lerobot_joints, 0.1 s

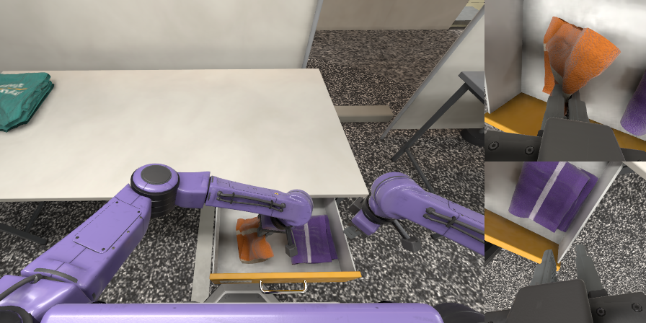R joints 118 96 42 141 -79 -95 36, 314 -313 861, 0 0 -100, 65 -76 0, 29. L joints 70 -7 73 82 -69 -114 132, 336 -68 757, -1 33 -94, 1 -94 -33, 9. Torso joints 747. Base. Head 0 54. Camera 123 0 1453, 58 0 -81, 0 -100 0
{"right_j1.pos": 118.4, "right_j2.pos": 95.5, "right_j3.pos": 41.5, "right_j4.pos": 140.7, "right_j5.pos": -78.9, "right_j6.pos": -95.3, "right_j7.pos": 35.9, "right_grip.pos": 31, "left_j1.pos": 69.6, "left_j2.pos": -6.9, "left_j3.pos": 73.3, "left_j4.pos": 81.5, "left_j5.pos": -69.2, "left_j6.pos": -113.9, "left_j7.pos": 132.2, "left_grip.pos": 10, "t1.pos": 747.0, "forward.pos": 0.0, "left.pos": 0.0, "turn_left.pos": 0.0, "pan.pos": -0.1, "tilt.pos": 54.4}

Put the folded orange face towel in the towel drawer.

{"right_j1.pos": 118.4, "right_j2.pos": 95.6, "right_j3.pos": 41.5, "right_j4.pos": 140.7, "right_j5.pos": -78.9, "right_j6.pos": -95.2, "right_j7.pos": 35.9, "right_grip.pos": 31, "left_j1.pos": 66.8, "left_j2.pos": -11.4, "left_j3.pos": 72.3, "left_j4.pos": 74.2, "left_j5.pos": -70.9, "left_j6.pos": -113.1, "left_j7.pos": 129.9, "left_grip.pos": 7, "t1.pos": 747.4, "forward.pos": -0.2, "left.pos": 0.0, "turn_left.pos": 0.0, "pan.pos": -0.2, "tilt.pos": 54.4}
